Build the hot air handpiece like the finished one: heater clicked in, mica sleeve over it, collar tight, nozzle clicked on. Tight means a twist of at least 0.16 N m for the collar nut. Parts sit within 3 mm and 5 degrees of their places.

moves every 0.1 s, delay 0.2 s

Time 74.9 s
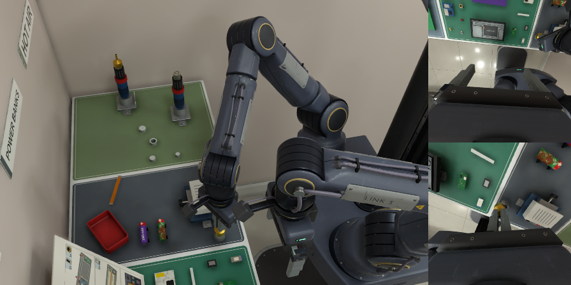C548 R501743394500600499434501575005e520648458 L529685348500600500479500598110e606634337

R487484552e520490536
R486484552e523491534
R487485551
R487485551
R487484552
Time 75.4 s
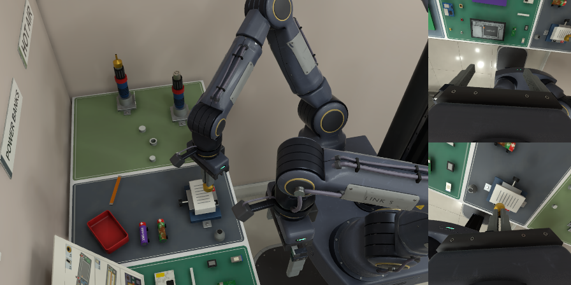C548 R493734423500600499434501575005e531642480 L529685348500600500479500598110e606634337

R487484552
R487485551
R487485552
R487484551
R487484552
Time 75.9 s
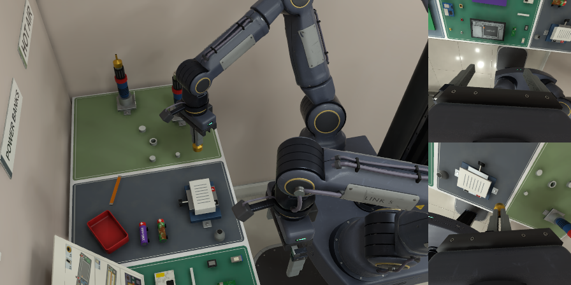C548 R486726451500600499434501575005e545638491 L529685348500600500479500598110e606634337

R487484551
R487484552
R487485552
R487485551
R487484551
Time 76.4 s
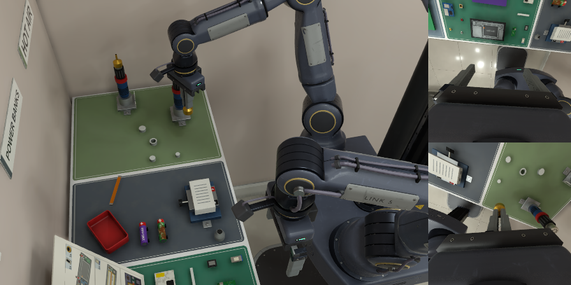C548 R478718480501600499434501575005e552637495 L529685348500600500479500598110e606634337

R487484551
R488485550501500501500
R489487548
R492496535
R495505520
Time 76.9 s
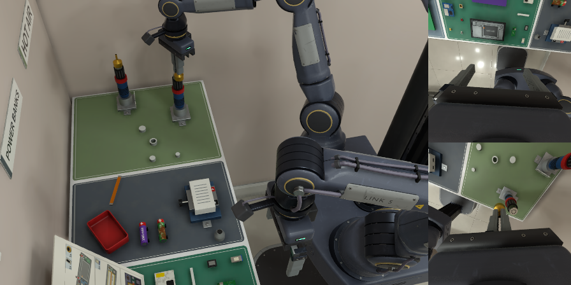C548 R470709510500600500434500575005e547641499 L529685348500600500479500598110e606634337

R498505509
hold
hold
hold
hold
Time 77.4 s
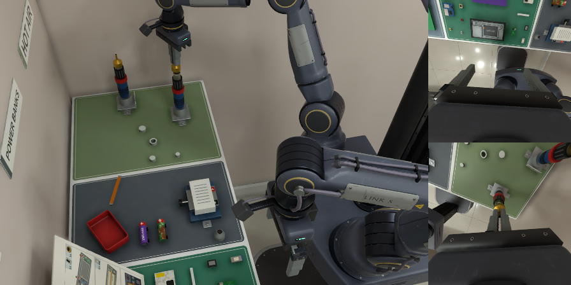C548 R469710516500600500434500575005e545642500 L529685348500600500479500598110e606634337

hold
R502499498
hold
R501499498
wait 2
R501502500
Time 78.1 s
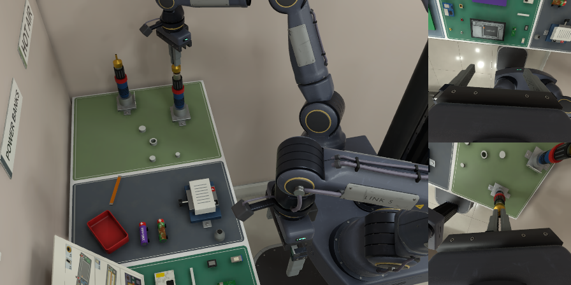C548 R469710515500600500434500575005e545642500 L529685348500600500479500598110e606634337

R502505501
R502507501
R501507500
R501507500
R502507500
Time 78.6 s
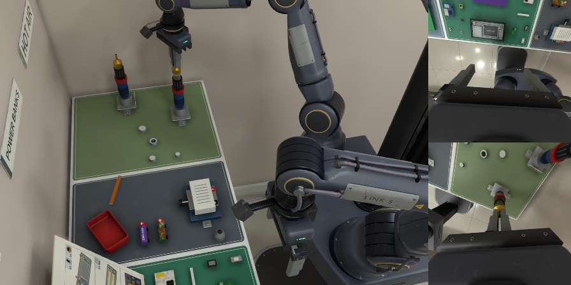C548 R469713516500600500434500575005e545642500 L529685348500600500479500598110e606634337

R501509500
R501511500
R501513500e498503505
R501516500
R501518500
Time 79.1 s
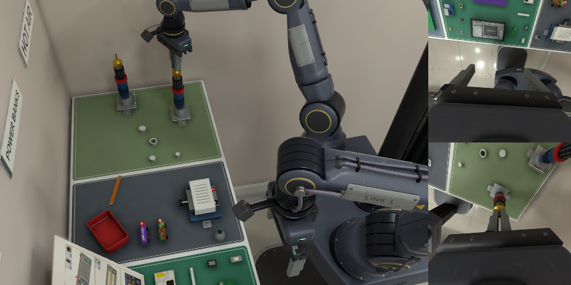C548 R469715516499600500434499575005e545642501 L529685348500600500479500598110e606634337

R501518501
R501517500
hold
hold
R501507500
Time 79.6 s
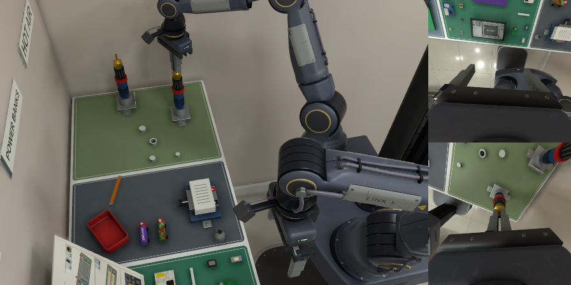C548 R469717516498600501434499576005e545643502 L530685348500600500479500598110e606634337

R501499500
R501497500
hold
R502497500
hold
R502497500500500500517
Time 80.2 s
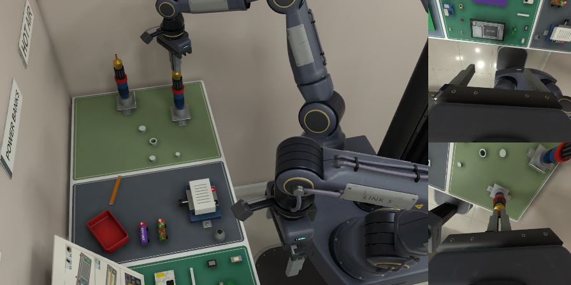C548 R469717516500600500434500575005e545643501 L529685348500600500479500598110e606634337

hold
hold
hold
R501498499
R501491500
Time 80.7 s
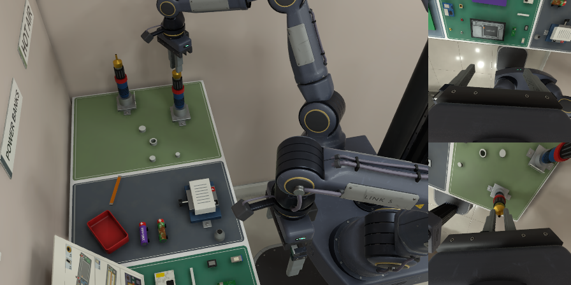C548 R469716516500600500434500575022e545643501 L529685348500600500479500598110e606634337

R501481500500500500504
R503471498
R507466495500500500523
R518471487
R528479479500500500520
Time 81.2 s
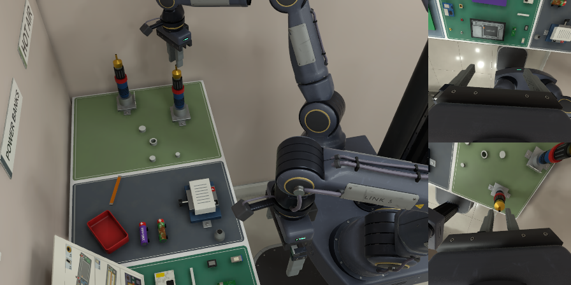C548 R469708516500600500434500575026e546642501 L529685348500600500479500598110e606634337

R527487480
R519493486
R510498492
hold
hold
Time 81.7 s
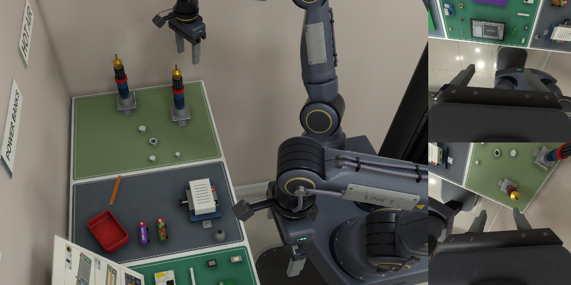C548 R480698507500600500434500575060e558636496 L529685348500600500479500598110e606634337

hold
R502499500
hold
hold
hold
hold
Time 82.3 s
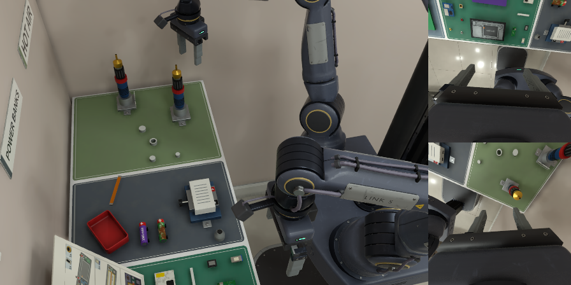C548 R481698506500600500434500575060e558636496 L529685348500600500479500598110e606634337

hold
hold
hold
hold
hold
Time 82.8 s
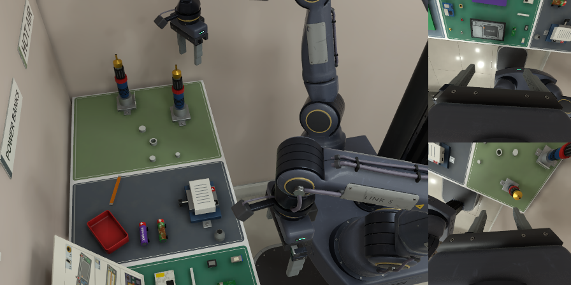C548 R481698506500600500434500575060e558636496 L529685348500600500479500598110e606634337

hold
hold
hold
hold
hold
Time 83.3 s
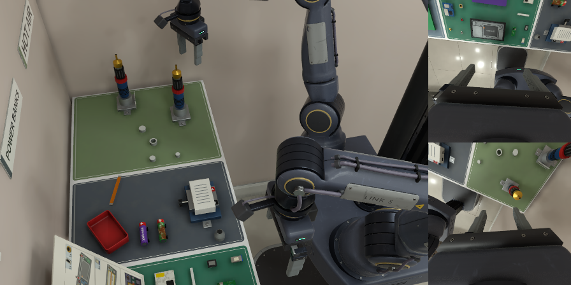C548 R481698506500600500434500575060e558636496 L529685348500600500479500598110e606634337

done
